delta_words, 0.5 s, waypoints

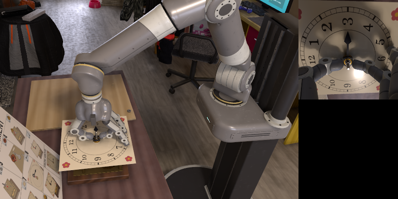R -131 691 704, 3 100 5, 99 -4 15, 17, tips 0 -22 158, 30 96 176, 0 18 160, -30 99 174. Base. Camera 1640, 4 59 81, 100 -7 0

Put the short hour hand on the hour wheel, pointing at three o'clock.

R up 1 tipaway 0 open 7t500496500i500500500m500503500r500501500 B500500500
